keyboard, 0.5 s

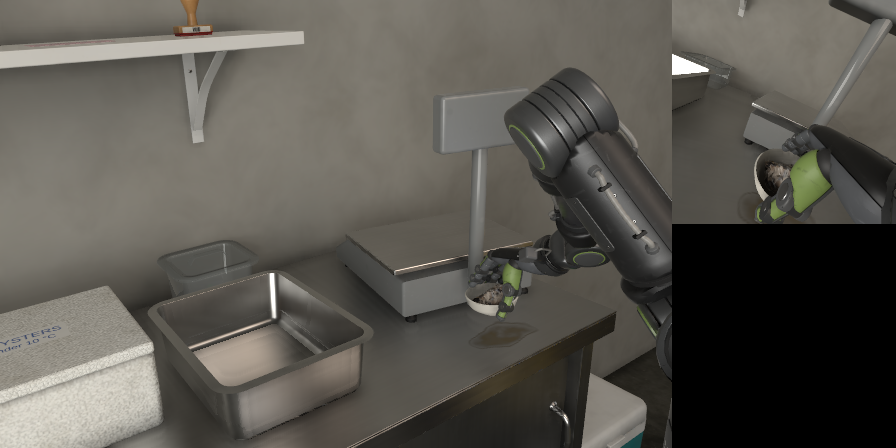R 244 479 942, -38 92 8, -27 -19 94, 77, tips 17 1 113, 25 91 112, 6 98 114, -11 94 111, -29 87 95. Camera 564, -1 34 94, 100 4 0

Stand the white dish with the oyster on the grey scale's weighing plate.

> a76 r57 w19 e15 x15
